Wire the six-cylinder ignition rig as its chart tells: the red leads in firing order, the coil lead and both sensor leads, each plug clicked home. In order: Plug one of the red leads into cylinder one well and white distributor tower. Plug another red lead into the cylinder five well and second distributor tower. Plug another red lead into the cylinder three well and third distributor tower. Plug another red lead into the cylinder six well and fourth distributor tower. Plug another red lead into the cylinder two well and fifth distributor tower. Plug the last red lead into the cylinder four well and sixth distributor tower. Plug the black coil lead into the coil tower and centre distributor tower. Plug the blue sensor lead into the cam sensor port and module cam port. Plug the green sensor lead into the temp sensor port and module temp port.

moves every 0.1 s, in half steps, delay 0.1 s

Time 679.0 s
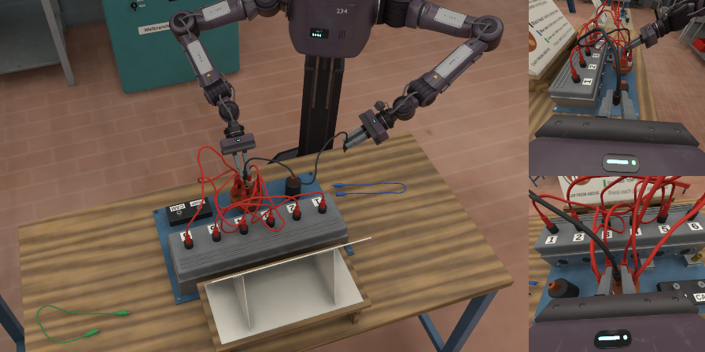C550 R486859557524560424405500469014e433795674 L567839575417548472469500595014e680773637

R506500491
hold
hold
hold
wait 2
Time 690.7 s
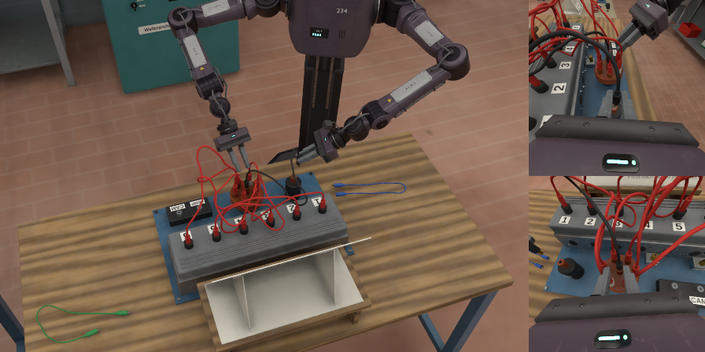C550 R482855566544569443421500438023e431788676 L527856571414549488487500599013e647783608

R467458530500464500500 L496530501
R468454535500478500500 L500518503498500501500
R475462530500490500500 L502508503
R483472521
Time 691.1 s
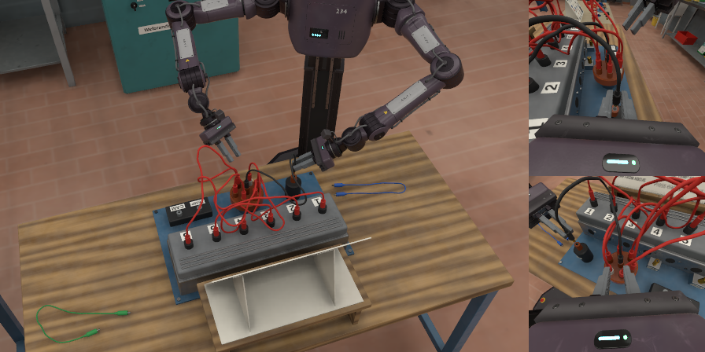C550 R475846572554569452434500425023e430784680 L526861571413547488487500599013e645787607

R492486510
hold
R503498500
hold
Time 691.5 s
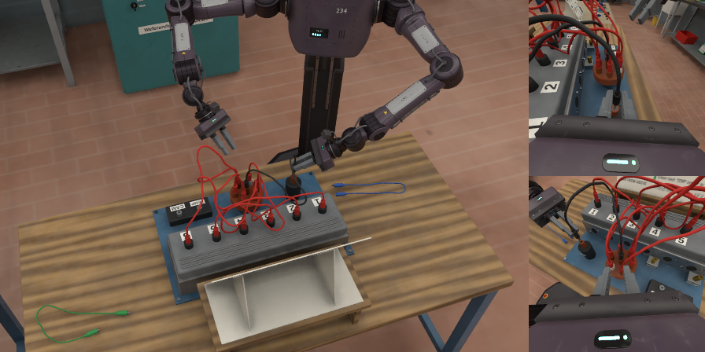C550 R474845573554569452434500425023e429783681 L526861570413547488486500599013e645787607

hold
hold
L504496502
L506498501
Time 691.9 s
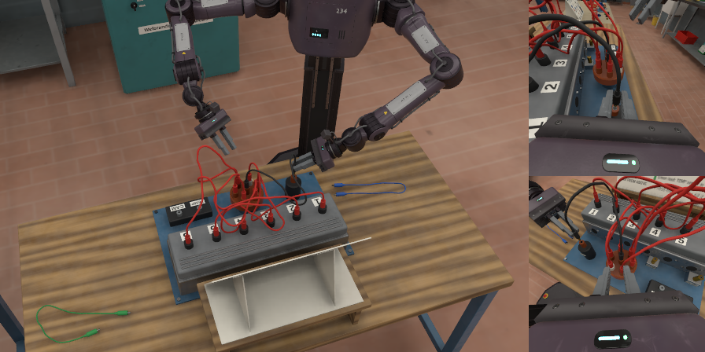C550 R474845573554569452434500425023e429783681 L526861571413547488486500599013e645787607

L504498502
hold
hold
hold
L502502503
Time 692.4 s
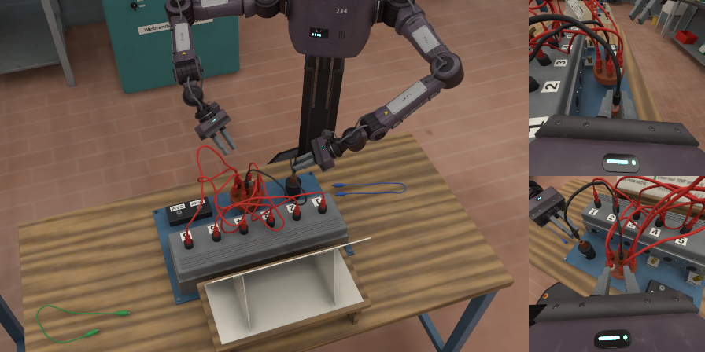C550 R474845573554569452434500425023e429783681 L526861571413547488486500599013e646787607

L504508502
L503512500
L501516502
L501520502
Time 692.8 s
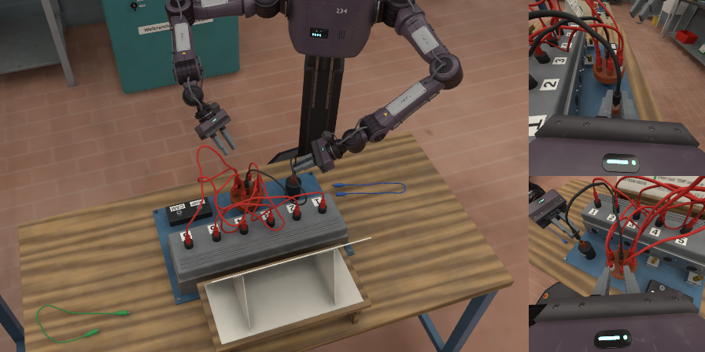C550 R474845573554569452434500425023e429783681 L526864571413547488487500599013e645788607

L502520503
L504522502
L504524502500500500500
L504524502
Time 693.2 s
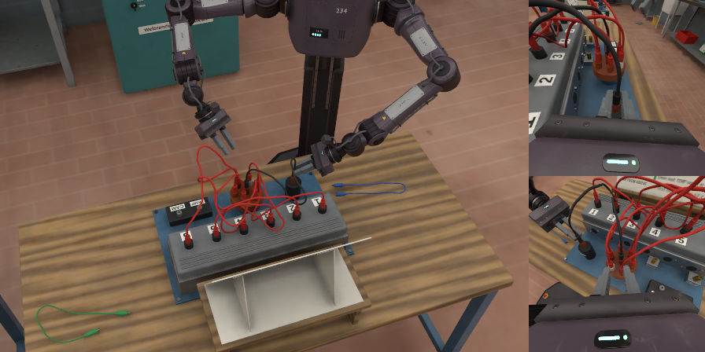C550 R474845573554569452434500425023e429783681 L526867570412546488487500599013e644791608

L504526502
hold
hold
L504512502
L504506502
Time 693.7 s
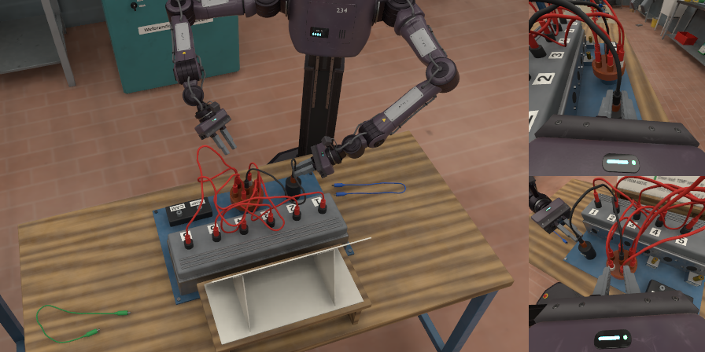C550 R474845573554569452434500425023e430783681 L526868570412545488487500599013e643792608

L504500502
L504494502
hold
hold
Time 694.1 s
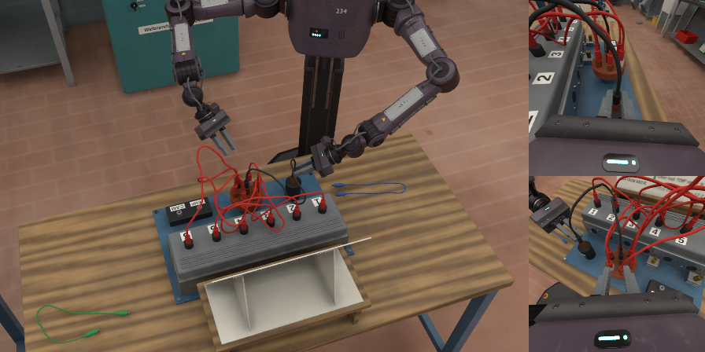C550 R473845573554569452434500425023e429783681 L526868570413547488487500599013e644791607

L505496504
L504500502
hold
hold
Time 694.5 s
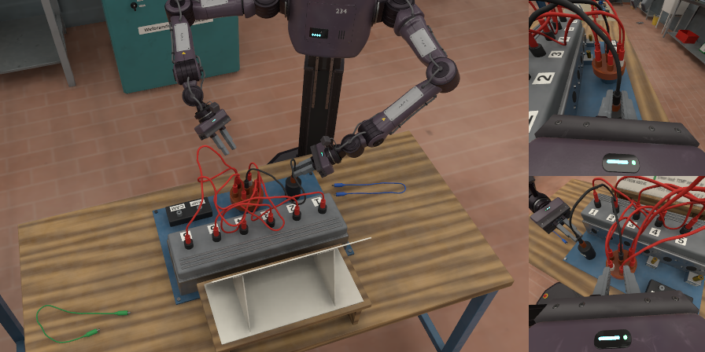C550 R474845573554569452434500425023e429783681 L526868570412547488487500599013e643791608

hold
L504500502500500500514
L504500502500500500509
hold
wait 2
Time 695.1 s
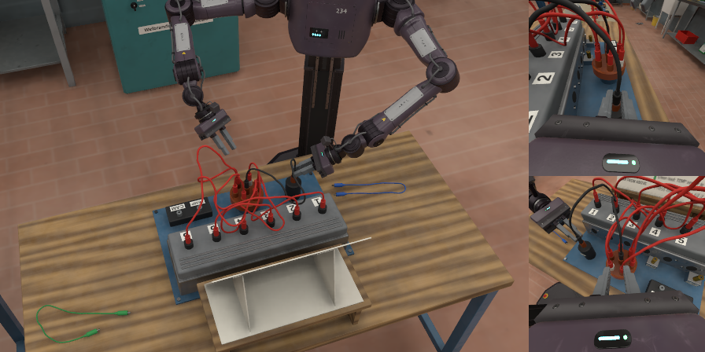C550 R474845573554569452434500425023e429783681 L526868570412547488486500599022e644792608

hold
hold
hold
L505496504
L510492503
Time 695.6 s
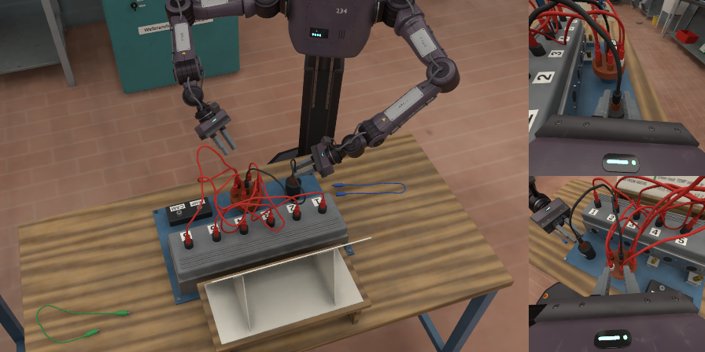C550 R474845573554569452434500425023e429783681 L527868571412547488486500599022e644791608

L521486505
L535480508
L549470507501498502500e538470512
L559460508506496501500e548468520
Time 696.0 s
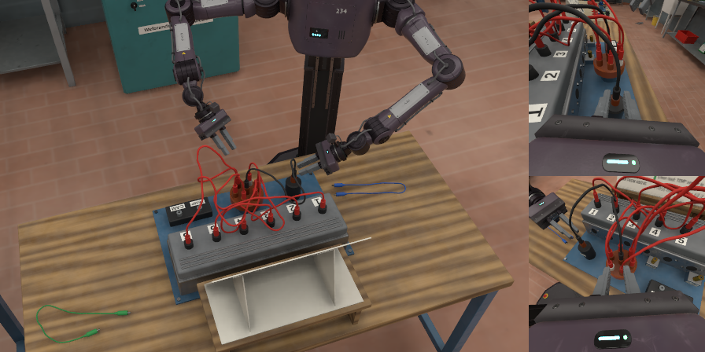C550 R474845573554569452434500425023e429783681 L535863572412547487485499599022e650787610

L561444504511490502500e557466529
L556428500518482502500
L544412496527476503500
L529400492535468505500
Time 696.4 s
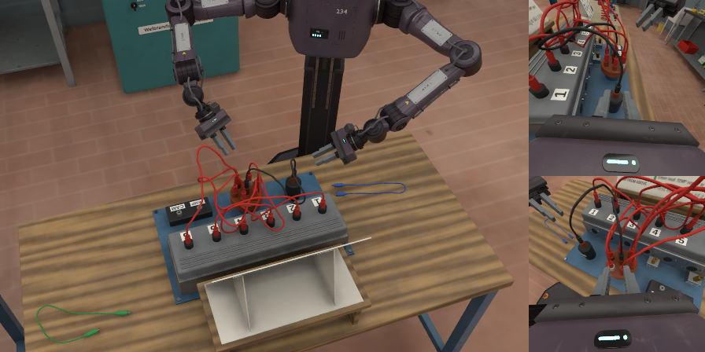C550 R474845573554569452434500425023e429783681 L546846571414547482470482594022e663779618

L522400490541462503511
L519408489544458503500
L520420491545458505500e518468519
L523432491545458505500e509468513
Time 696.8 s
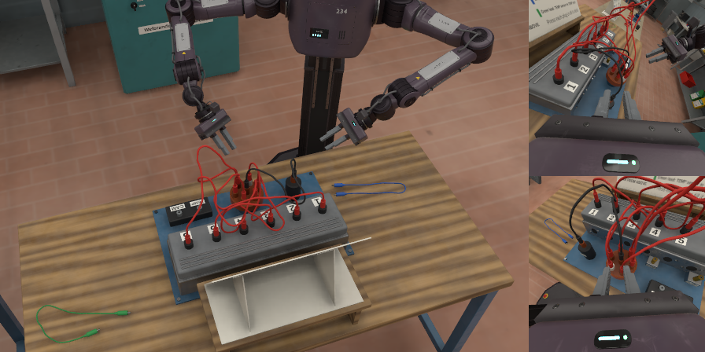C550 R474845573554569452434500425023e429783681 L550829569419552473448456573022e670772624

L526444492547456504500
L527456496548454506500
L528470498548454506500
L528482502548454506500
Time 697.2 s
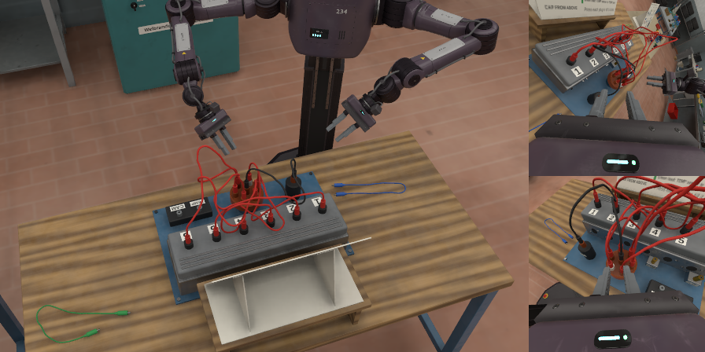C550 R474845573554569452434500425023e429783681 L556818567429561466430433526033e672767627

L528496505549454504500
L527510508549454504500
L527524510549454504500
L526536513548454506500e495498493
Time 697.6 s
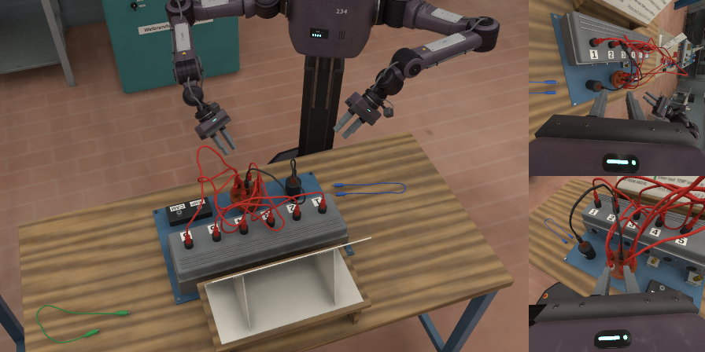C550 R474845573554569452434500425023e429783681 L561821568437570467432430481033e671766626

L528550515548452506500
L525562519549452504500
L525576522549454504500
L523586526549454504500
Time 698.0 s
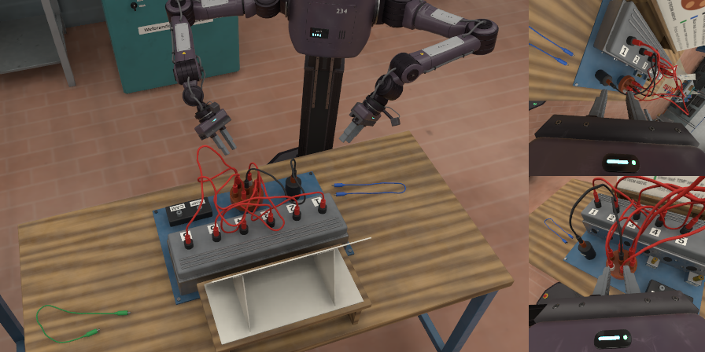C550 R474845573554569452434500425023e429783681 L567837573446580475453447429033e671769625

L521596527548454506500e488526486
L518604526547456504500
L517612527545456505500
L514618527542458505500
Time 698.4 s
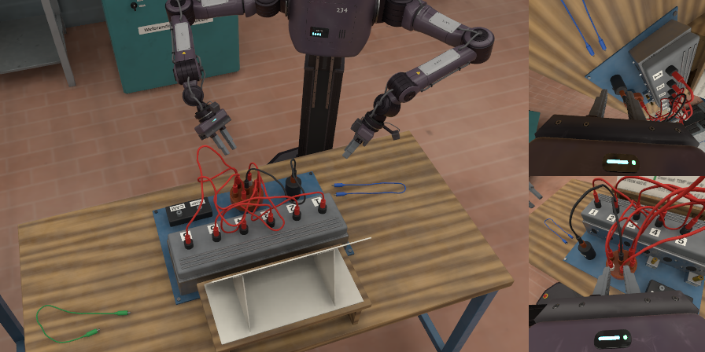C550 R474845573554569452434500425023e429783681 L570858577449585486480472406033e668777622

L512612524538464505500
L509600520532470504500
L507578517523478501500e481532487
L505550511513486501500
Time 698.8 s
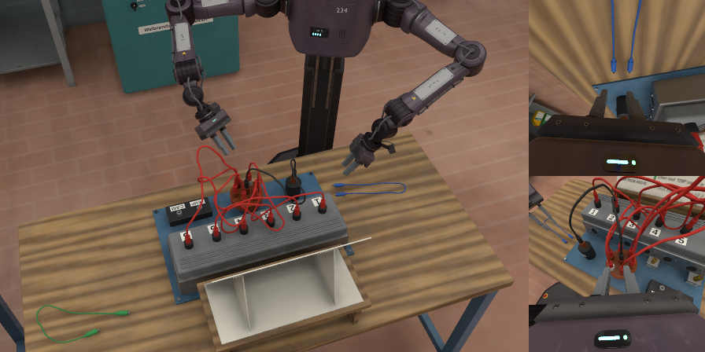C550 R474845573554569452434500425023e429783681 L572880582449586495504497400033e665787620

L502526506507492503500
hold
hold
hold
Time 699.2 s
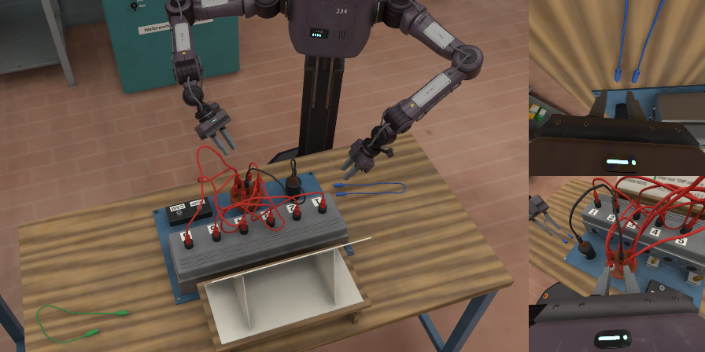C550 R474845573554569452434500425023e429783681 L572884582449586496507500400033e664788620

hold
hold
L500500500
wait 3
L501508502500500500494
